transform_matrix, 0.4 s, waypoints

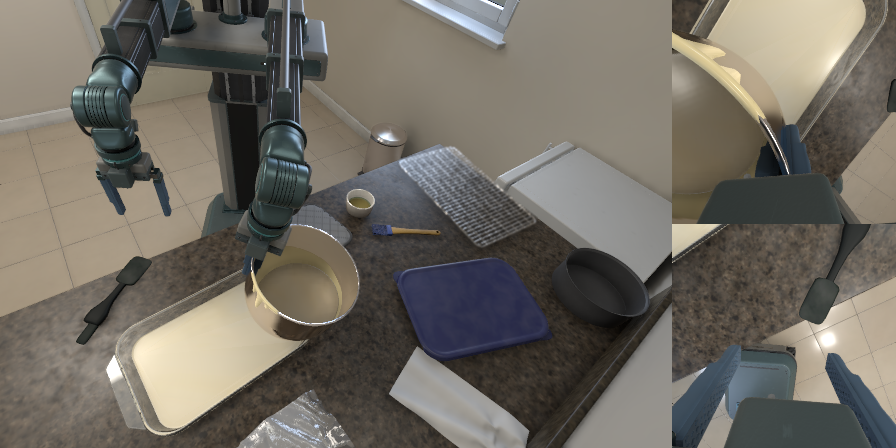R 688 -108 185, 0 0 -100, 0 -100 0, 80. L 839 124 191, -3 -24 -97, -25 -94 24, 3. Camera 1225 186 767, -65 14 -74, 7 99 13
right matrix: 1.000 0.000 -0.003 0.688 0.000 -1.000 -0.001 -0.108 -0.003 0.001 -1.000 0.185; gripper: 0.080
left matrix: 0.968 -0.250 -0.033 0.839 -0.250 -0.939 -0.235 0.124 0.027 0.236 -0.971 0.191; gripper: 0.003

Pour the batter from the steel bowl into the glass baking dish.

right matrix: 1.000 0.000 -0.001 0.688 0.000 -1.000 -0.001 -0.108 -0.001 0.001 -1.000 0.185
left matrix: 0.999 -0.018 0.032 0.879 -0.004 -0.917 -0.398 0.042 0.037 0.397 -0.917 0.204; gripper: 0.000
